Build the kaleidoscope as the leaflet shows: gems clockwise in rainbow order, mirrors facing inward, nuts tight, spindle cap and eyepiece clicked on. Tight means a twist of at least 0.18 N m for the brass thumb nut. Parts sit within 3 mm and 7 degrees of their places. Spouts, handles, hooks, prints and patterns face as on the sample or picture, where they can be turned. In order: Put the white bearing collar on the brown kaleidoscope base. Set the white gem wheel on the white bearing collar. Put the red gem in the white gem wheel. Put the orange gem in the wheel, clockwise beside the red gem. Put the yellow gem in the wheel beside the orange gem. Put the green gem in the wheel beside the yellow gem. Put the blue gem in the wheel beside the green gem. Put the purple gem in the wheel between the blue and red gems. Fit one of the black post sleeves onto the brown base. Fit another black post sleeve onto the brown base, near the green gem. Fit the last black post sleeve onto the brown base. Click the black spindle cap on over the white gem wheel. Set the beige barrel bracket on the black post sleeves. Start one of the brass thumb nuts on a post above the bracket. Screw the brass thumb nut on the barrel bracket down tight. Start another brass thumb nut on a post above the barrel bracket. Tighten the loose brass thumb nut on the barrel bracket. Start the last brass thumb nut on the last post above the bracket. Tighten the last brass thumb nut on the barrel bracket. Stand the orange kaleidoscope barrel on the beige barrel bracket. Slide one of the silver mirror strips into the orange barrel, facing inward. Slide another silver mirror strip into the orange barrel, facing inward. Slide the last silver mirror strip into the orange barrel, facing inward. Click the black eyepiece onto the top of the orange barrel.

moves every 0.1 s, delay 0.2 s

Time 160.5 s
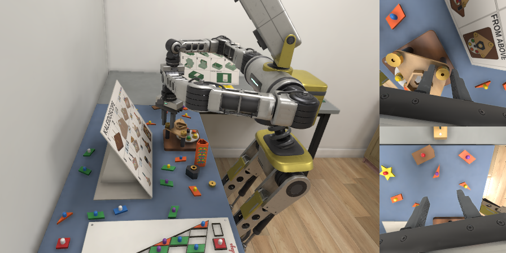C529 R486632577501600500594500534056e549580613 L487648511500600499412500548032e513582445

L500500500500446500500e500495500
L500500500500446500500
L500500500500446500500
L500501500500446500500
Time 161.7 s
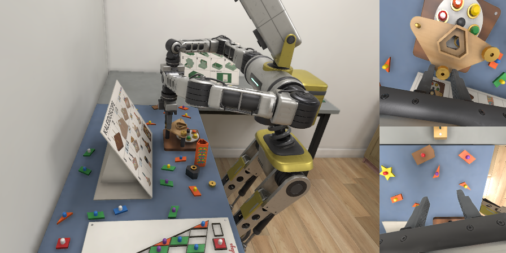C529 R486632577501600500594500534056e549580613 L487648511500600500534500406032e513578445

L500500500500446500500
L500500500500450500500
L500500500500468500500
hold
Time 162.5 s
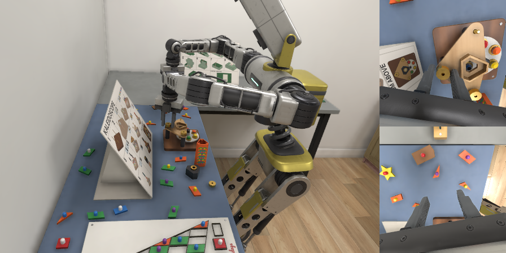C529 R486632577501600500594500534056e549580613 L487648511499600500597501476030e513577445

hold
L500500501500504500500
L500500501500523500500
L500500501500543500500
L500500500500552500500
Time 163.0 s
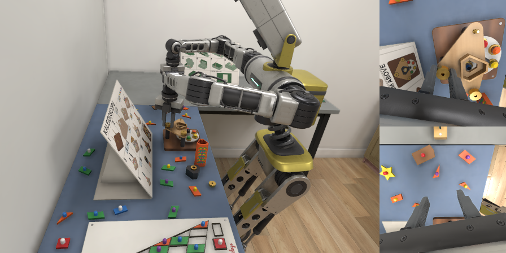C529 R486632577501600500594500534056e549580613 L487648511500600500597500474025e513577446

L500500500500554500500
L500500500500554500500
L500500500500554500500
L500500500500554500500
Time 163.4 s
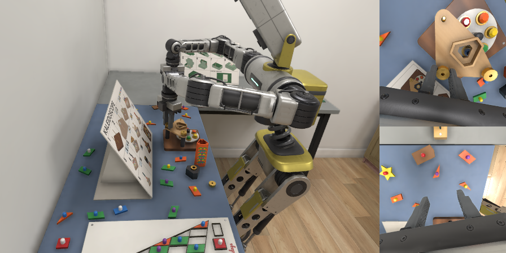C529 R486632577501600500594500534056e549580613 L487648511500600500557500418025e513578445

L501500500500554500500
L501500500500554500500
L501500500500554500500
L500500499500554500500
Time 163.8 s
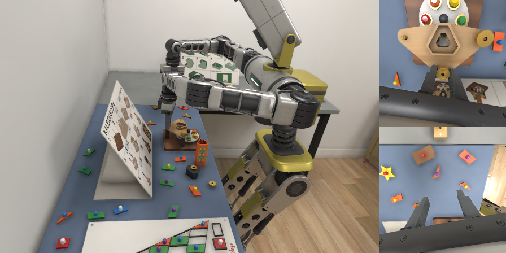C529 R486632577501600500594500534056e549580613 L487648511500600500480500402025e513579445

L500500499500554500500
L500500499500554500500
L500500499500554500500
L500500499500554500500
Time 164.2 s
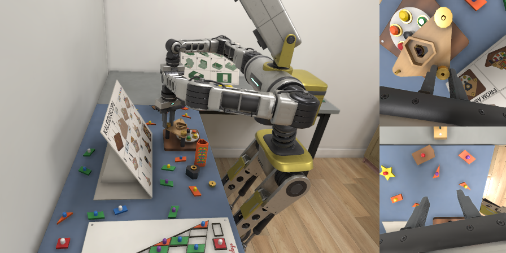C529 R486632577501600500594500534056e549580613 L487648511501600500416500446025e513580445

L500500499500554500500
L500500499500554500500
L500500499500554500500
L499500499500554500500
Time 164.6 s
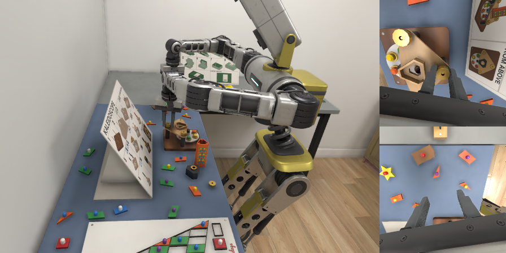C529 R486632577501600500594500534056e549580613 L487648511500600500403501524025e513581445

L499500499500554500500
L499500499501554500500
L499500499501554500500
L499500499500554500500
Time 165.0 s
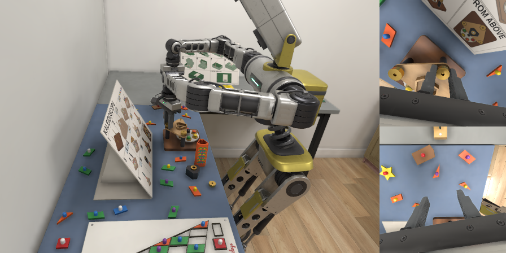C529 R486632577501600500594500534056e549580613 L487648511500600499450501587025e513582445

L499500500500554500500
L499500500501554500500
L499500500501550500500
L499500500500531500500
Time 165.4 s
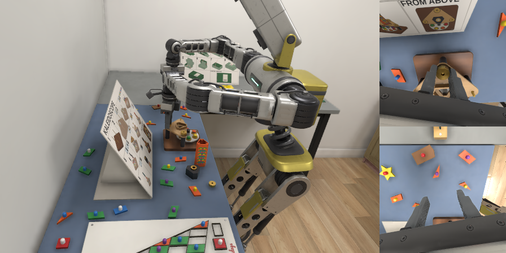C529 R486632577501600500594500534056e549580613 L487648511500600499528501596025e513582445

L499500500500511500500
hold
hold
L499500500501500500510
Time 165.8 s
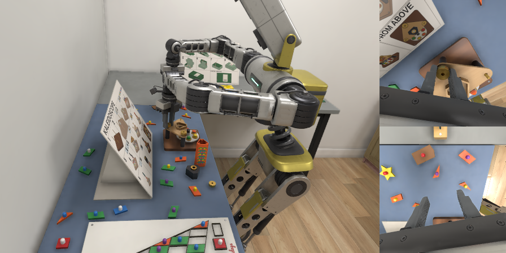C529 R486632577501600500594500534056e549580613 L487648511499600500569501572025e513582445

L499500500501500500508
hold
hold
L501500501500488500500
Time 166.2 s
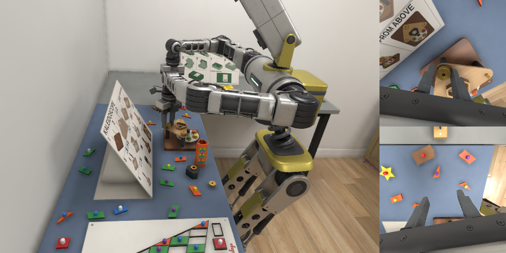C529 R486632577501600500594500534056e549580613 L487648511499600500569500572033e513582444

L500500500500466500500
L500500500500451500500
L500500500500447499500
L500500500500446499500
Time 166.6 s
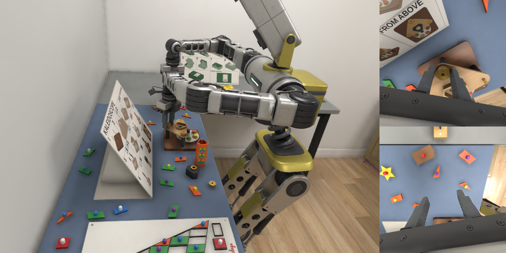C529 R486632577501600500594500534056e549580613 L487648511499600500551500586033e513582444

L500500500500446500500
L500500500500446500500
L500500500500446500500
L500500500500446500500
